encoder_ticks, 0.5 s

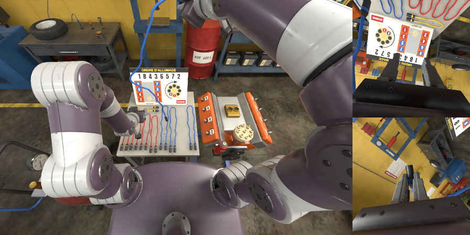R joints -21 -9 0 96 -1 23 -51, 494 -23 1595, 88 33 -34, -47 49 -74, 14. L joints 3 2 38 135 -5 -48 4, 429 197 1156, 79 -1 -61, -2 100 -5, 50. Torso joints 880. Base. Head 0 57. Camera 11 1 1742, 54 0 -84, 0 -100 0
1809,1945,2050,3138,2038,2306,1472,14,2086,2075,2478,3586,1995,1507,2091,50,880,0,0,2048,2049,2699

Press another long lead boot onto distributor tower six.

1809,1945,2050,3138,2042,2305,1470,0,1932,2153,2552,3545,1948,1431,2110,50,880,0,0,2048,2048,2699
